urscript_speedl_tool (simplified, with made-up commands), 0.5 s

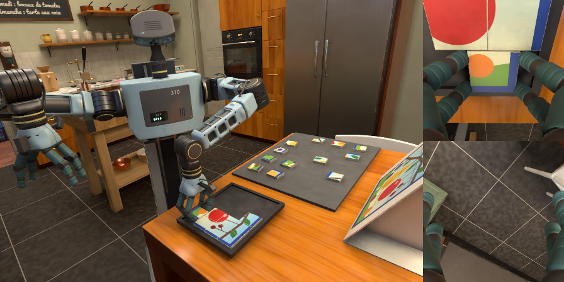R -408 266 525, 0 100 1, 100 0 -7, 112, tips 19 -66 131, 19 66 131, -19 66 131, -19 -66 131. L -89 491 656, 0 100 0, -70 0 -72, 45, tips 19 31 131, 19 -30 131, -19 -31 131, -19 30 131. Base. Camera 526, -3 36 93, 100 9 0

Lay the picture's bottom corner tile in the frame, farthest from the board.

right: speedl(in_tool([0.000, 0.000, 0.000, 0.00, 0.00, 0.00]), a=5)
right: rq_move(0)
right: set_thumb([0.000, 0.000, 0.000])
right: set_index([0.000, 0.000, 0.000])
right: set_middle([0.000, 0.000, 0.000])
right: set_ring([0.000, 0.000, 0.000])
left: speedl(in_tool([0.001, 0.001, -0.012, -0.28, 0.00, 0.02]), a=5)
left: rq_move(135)
left: set_thumb([0.000, 0.023, 0.003])
left: set_index([0.000, -0.031, 0.005])
left: set_middle([0.000, -0.035, 0.006])
left: set_ring([0.000, 0.035, 0.006])
set_base([0.000, 0.000, 0.000])
